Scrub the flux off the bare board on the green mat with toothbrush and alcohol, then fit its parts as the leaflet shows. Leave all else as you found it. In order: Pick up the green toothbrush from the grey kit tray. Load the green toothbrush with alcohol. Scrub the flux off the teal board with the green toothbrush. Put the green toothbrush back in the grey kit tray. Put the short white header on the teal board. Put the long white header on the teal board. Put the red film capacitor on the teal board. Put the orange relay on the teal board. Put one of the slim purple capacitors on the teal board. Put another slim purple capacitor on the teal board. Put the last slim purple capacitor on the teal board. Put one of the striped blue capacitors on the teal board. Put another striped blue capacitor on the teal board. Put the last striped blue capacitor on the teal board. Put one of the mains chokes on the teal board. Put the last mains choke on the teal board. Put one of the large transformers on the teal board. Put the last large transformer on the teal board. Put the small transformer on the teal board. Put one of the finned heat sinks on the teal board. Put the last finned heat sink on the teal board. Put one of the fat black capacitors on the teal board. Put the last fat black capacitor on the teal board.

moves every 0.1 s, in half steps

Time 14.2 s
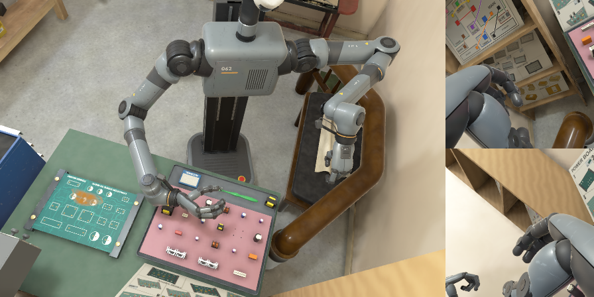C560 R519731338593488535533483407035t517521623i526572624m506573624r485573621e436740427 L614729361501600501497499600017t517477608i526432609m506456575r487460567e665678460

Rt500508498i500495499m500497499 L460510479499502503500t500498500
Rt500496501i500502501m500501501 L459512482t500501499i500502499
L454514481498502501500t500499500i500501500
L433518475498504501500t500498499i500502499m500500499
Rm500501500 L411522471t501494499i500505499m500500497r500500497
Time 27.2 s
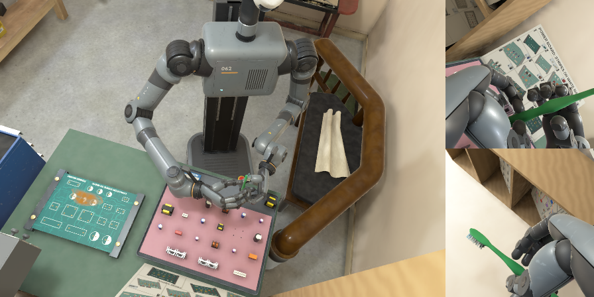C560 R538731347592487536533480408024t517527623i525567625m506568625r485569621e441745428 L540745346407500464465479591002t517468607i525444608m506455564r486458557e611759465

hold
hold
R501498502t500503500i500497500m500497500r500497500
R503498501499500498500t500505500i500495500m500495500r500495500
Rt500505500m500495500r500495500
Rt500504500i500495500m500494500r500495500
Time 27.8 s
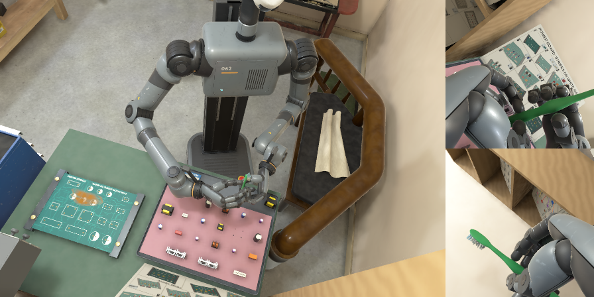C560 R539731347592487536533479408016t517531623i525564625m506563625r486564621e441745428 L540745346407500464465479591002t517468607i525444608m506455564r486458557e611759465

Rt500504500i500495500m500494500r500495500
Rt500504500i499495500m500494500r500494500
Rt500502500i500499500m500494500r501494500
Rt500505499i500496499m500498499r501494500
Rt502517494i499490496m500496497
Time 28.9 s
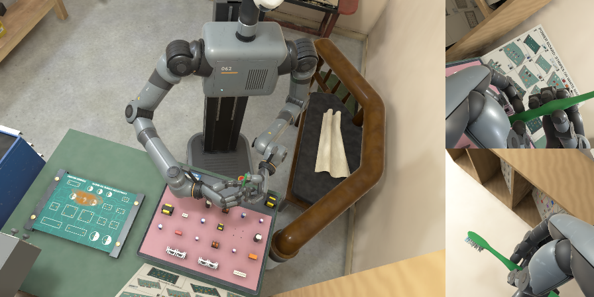C560 R539731347592487536533479408007t517534623i525559625m506557625r487555621e441745428 L540745346407500464465479591002t517468607i525444608m506455564r486458557e611759465

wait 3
Lt501497499i500503498
Lt500499500i500501500
Lt500501500i500499500
Lt500502500i500498500
Lt500502500i500497500
Lt500503500i500497500
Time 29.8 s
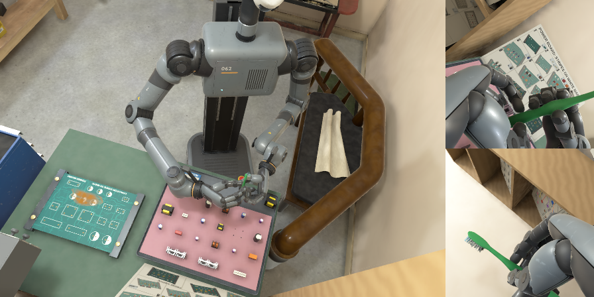C560 R539731347592487536533479408007t517534623i525559625m506557625r487554621e441745428 L540745346407500464465479591006t516471607i525441609m506455564r486458557e611759465

Lt501506500i501492500m500501504r500501504
Lt501504500m500500506r500501505
Lt501500500m500500506r500501505
Lm500500506r500501505
R493500498 L505500503m500501505r500501504
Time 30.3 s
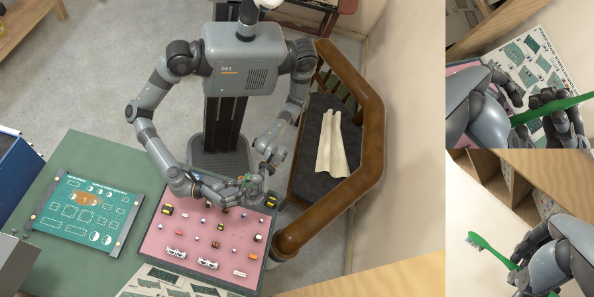C560 R538731347592487536533479408007t517534623i525559625m506557625r487554621e441745428 L540745346407500464465479591013t517474607i526434609m506456572r487459564e611759465

R479504494 L517500507r500501503
R470506492495500504500 L531500513m500500502r500500502
R469506493488496510500 L548500519m500500501e549482522
R469506495482492516500 L564500524e563472528
R470508497477490522500 L578500528e575462537
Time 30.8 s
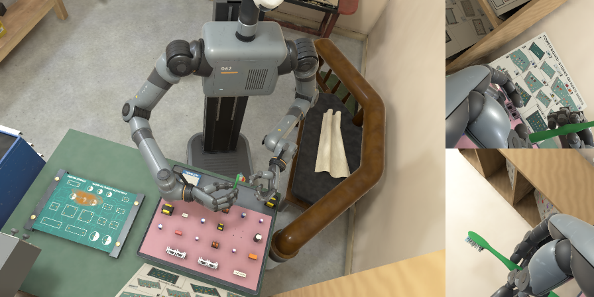C560 R530733345592499540538473412007t517534623i525559625m506557625r487554621e439743427 L552745350407500464465479591012t517473607i526434609m506456575r487460567e621755469

R468508497476488524500 L574500529e570460537
R466508498474488525500 L558500524e553464529
R464510499474488525500 L536500514e533476517
R463512501475488527500 L514500506e515488508
R463514503475488527500 Le503498501
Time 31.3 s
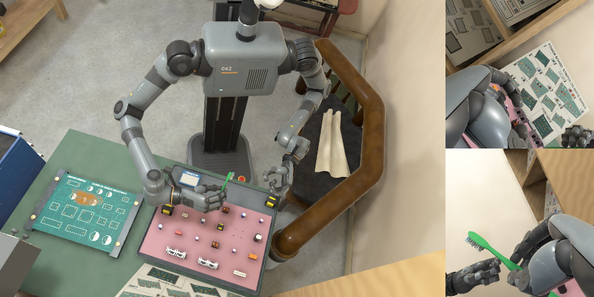C560 R521737345583530546555465424007t517534623i525559625m506557625r487554621e433736422 L563745355407500465465479591012t517473607i526434609m506456575r487460567e633748476

R463512503474488525500
R464514505474488525500
R464516507474488525500e479470494
R464518507474488525500
R464518507474486525500
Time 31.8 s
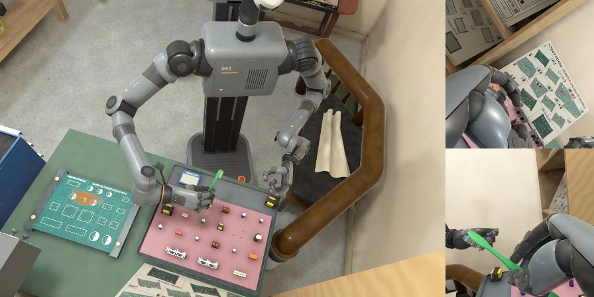C560 R510743347568559544571463440007t517534623i525559625m506557625r487554621e428728421 L563745355407500465465479591012t517473607i526434609m506456575r487460567e633748476

R465520509472488525500
R468520510472488525500
R468522512475488527500
R468524512475488527500
R469526514474488525500
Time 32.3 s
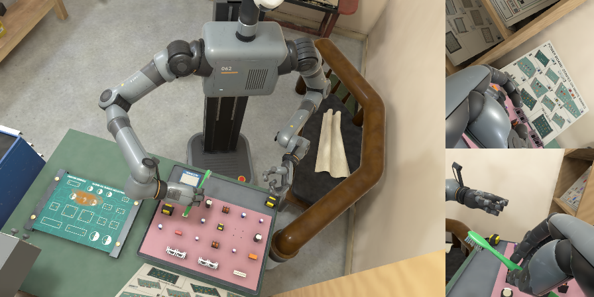C560 R500750349546583532585470457007t517534623i525559625m506557625r487554621e423723423 L563745355406500465465479591012t517473607i526434609m506456575r487460567e633748476

R471524513474488525500
R473524515474488525500
R476526516474488525500
R478526515475488527500
R479528515475488527500
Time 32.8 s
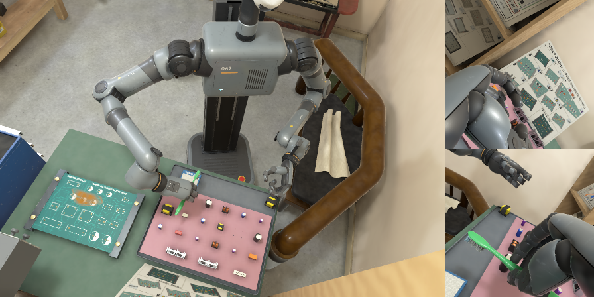C560 R493757353521597514595483473007t517534623i525559625m506557625r487554621e419717428 L563745355406500465465479591012t517473607i526434609m506456575r487460567e633748476

R482528516474488525500e484474517
R484528517474488525500e483472520
R488526516476490524500
R490526514479490521500
R492528513485492513500
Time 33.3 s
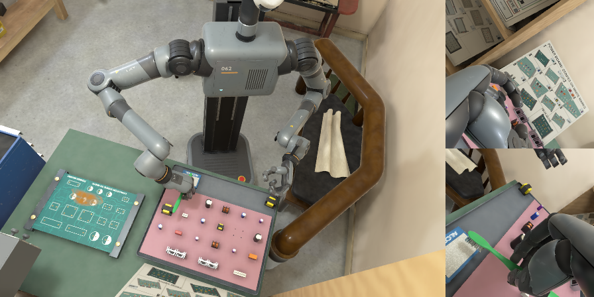C560 R488765356500600494599499485007t517534623i525559625m506557625r487554621e415711433 L563745355406500465465479591012t517473607i526434609m506456575r487460567e633748476

R492532515494496506500
R496528514
R498514507
hold
Rt502529487m500491495
hold
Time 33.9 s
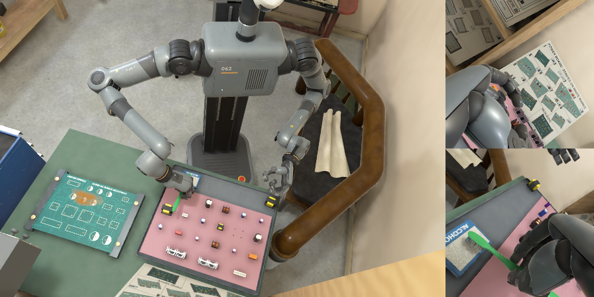C560 R487770358498600493599501486007t517534623i525559625m506557625r487554621e415712435 L563745355407500465465479591012t517473607i526434609m506456575r487460567e633748476

R502508499
R504524501
R504530501497500499500
R502526499
R501518502
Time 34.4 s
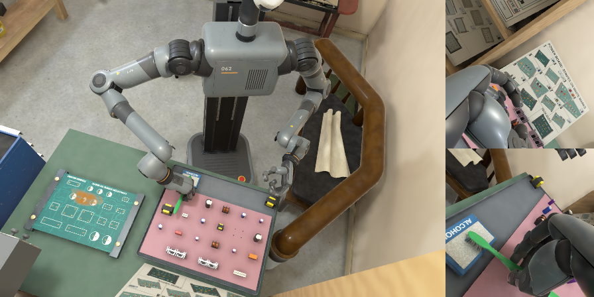C560 R488776358499600492599500486007t517534623i525559625m506557625r487555621e416714436 L563745355407500465465479591012t517473607i526434609m506456575r487460567e633748476

R500512500
hold
hold
R500502500500500500500
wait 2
R498500494
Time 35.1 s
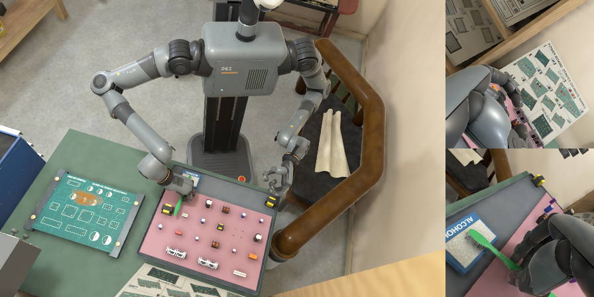C560 R488777358499600492599500486007t516535623i525559625m506557625r487555621e416715435 L563745355407500465465479591012t517473607i526434609m506456575r487460567e633748476

R496500489
R495496485
R495490483
R495476485
R493460490
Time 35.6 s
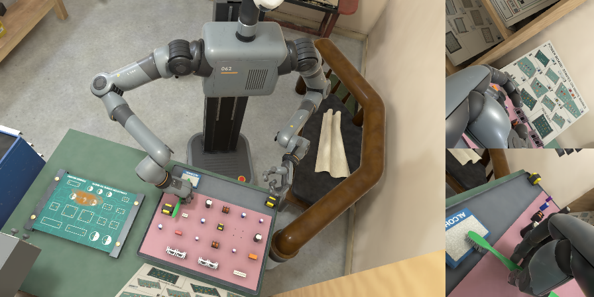C560 R487774354499600492599500486007t516534623i525559625m506557625r487555621e417715433 L563745354407500465465479591012t517473607i526434609m506456575r487460567e633748476

R474450498500504500500
R454450502500510500500
R439462506500520500500t504529487
R431478513500530500500
R428492516500534500500
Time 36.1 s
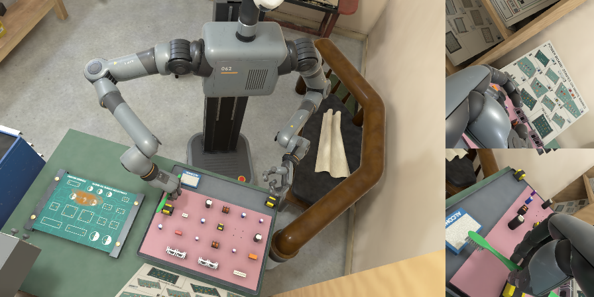C560 R474763355498600492596500472007t517535623i525559625m506557625r487554621e412705442 L563745354406500465465479591012t517473607i526434609m506456575r487460567e633748476

R426498517501536502500
R426500517503536501500
R426500517503536501500
R426500517501536502500
R426502519501536502500
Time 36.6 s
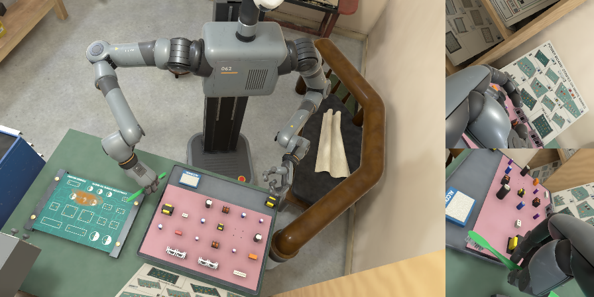C560 R454763360495600494581500442007t517535623i525559625m506557625r487554621e412703460 L563745355406500465465479591012t517473607i526434609m506456575r487460567e633748476

R426502519501536502500
R426500517501536502500e511504549
R428500516501536502500e511500543
R426502517500536500500e513504542
R426502517500536500500e513502540
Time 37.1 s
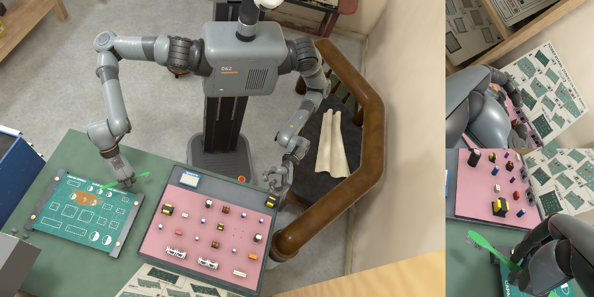C560 R434763365493600496557501418007t517535623i525559625m506557625r487554621e415704474 L563745355406500465465479591012t517473607i526434609m506456575r487460567e633748476

R428500516501534502500e513506534
R428500516501534502500e513508527
R426502517501536502500
R426500517501536502500e518528524
R424500519501536502500e521538521
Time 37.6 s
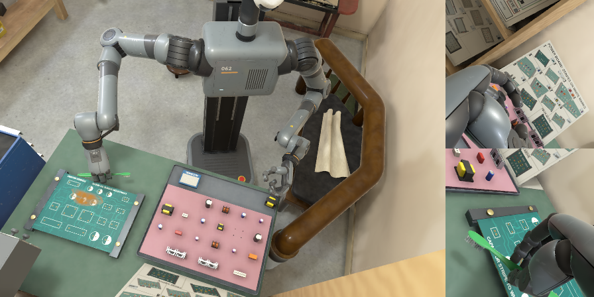C560 R413763370492600499526501404007t517535623i525559625m506557625r487554621e419708481 L563745355406500465465479591012t517473607i526434609m506456575r487460567e633748476

R426500519500536500500
R426500517500536500500
R426500517501536502500
R428500516501534502500
R426500517501522502500
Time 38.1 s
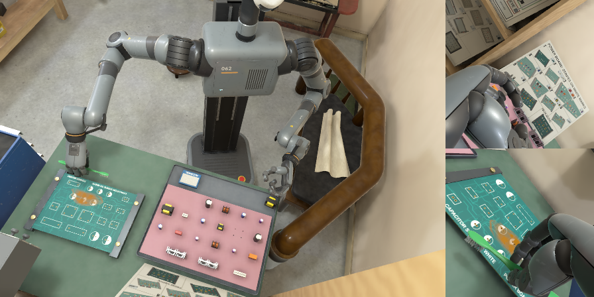C560 R393764375492600502493502400007t517535623i525559625m506557625r487554621e422712484 L563745355406500465465479591012t517473607i526434609m506456575r487460567e633748476

R429500516500508500500
R442500514
R459500511
R478498505
hold
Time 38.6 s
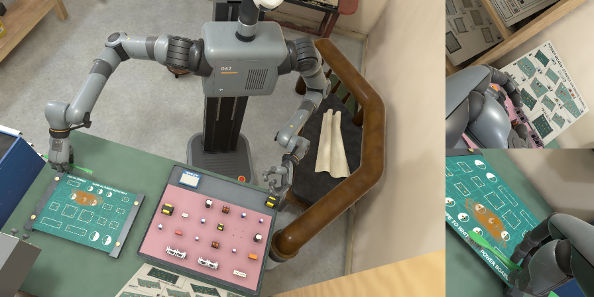C560 R380764378492600502490502401007t517535623i525559625m506557625r487554621e421712483 L563745355406500465465479591012t517473607i526434609m506456575r487460567e633748476

R500500500
hold
R497502499
R482512495498502501500
R465522490
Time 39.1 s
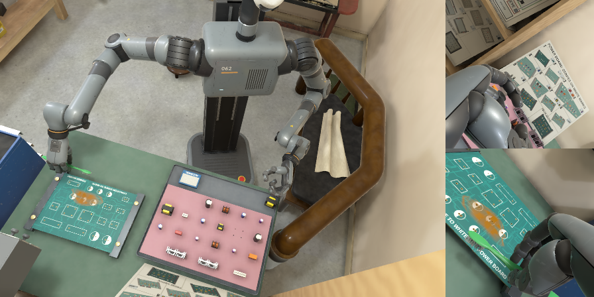C560 R377765378492600502489501401007t517535623i525559625m506557625r487554621e421712482 L563745355407500465465479591012t517473607i526434609m506456575r487460567e633748476

R448534483498502501500
R439540479496502501500
R444538482496502501500e489508459
R457532488
R475522495500502506500
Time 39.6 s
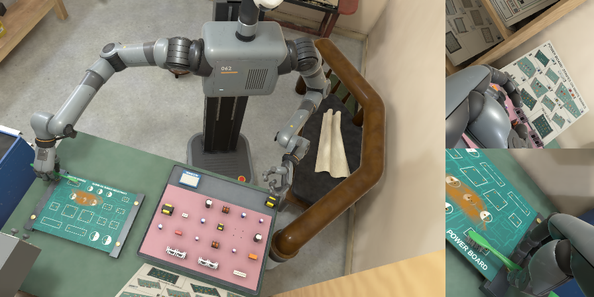C560 R364775374492600500488499401007t517535623i525559625m506557625r487554621e418715471 L563745354407500465465479591012t517473607i526434609m506456575r487460567e633748476

R489516499502502512500
R496508501501500510500
hold
R500502500501500502500
hold
